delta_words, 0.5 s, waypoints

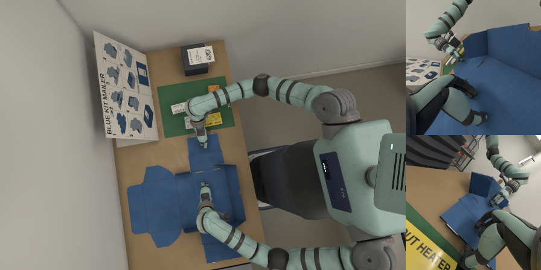R 22 1211 170, 2 99 -11, 16 -11 -98, 25, tips 13 13 90, 13 66 91, 5 36 63. L 35 1196 -66, 0 100 0, 16 0 -99, 37, tips 13 -13 104, 17 -60 105, 4 -64 105. Base. Camera 1209, 2 99 16, 100 -2 0

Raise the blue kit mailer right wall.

R up 1 near 7 tipnear 1 open 1t500499500i500500500m500500500 L down 14 near 1 tipaway 1 open 2t500498501i500495501m500499500 B500500500
